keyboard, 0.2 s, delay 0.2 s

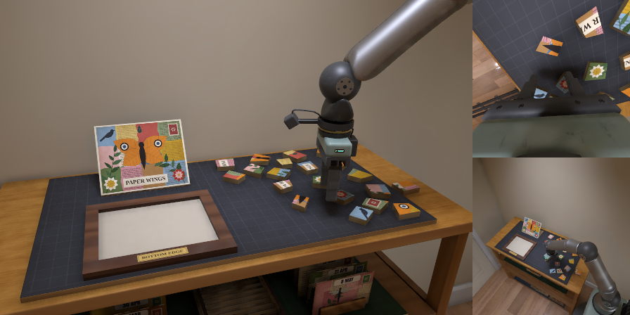R 199 388 744, 1 100 0, 2 0 100, 58. Base. Camera 449, 1 40 92, 100 -1 0

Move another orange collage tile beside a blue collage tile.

> a16 f2 w2 e9
